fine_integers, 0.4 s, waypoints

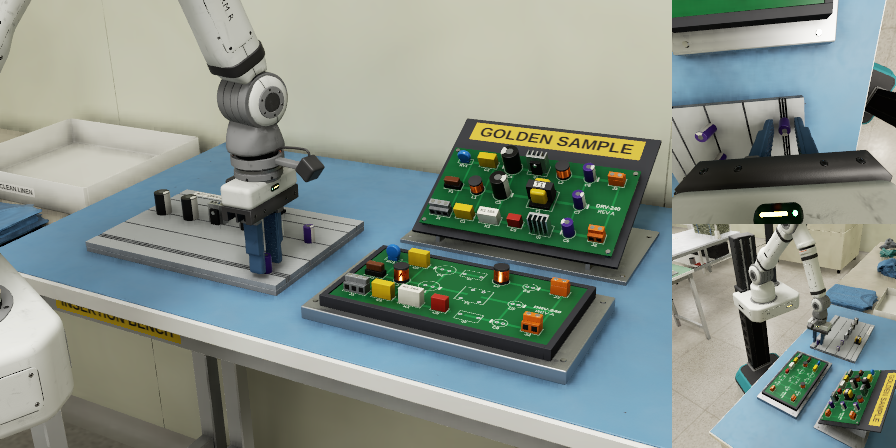R 492 70 35, -1 0 -100, -91 -41 1, 29. Base. Camera -53 -915 553, 51 76 -39, 82 -57 -5
49241,7037,3526,26360,-16974,-52,2859,0,0,0

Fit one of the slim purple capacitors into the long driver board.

49264,7040,3496,26363,-16983,-41,0,-26,2,1
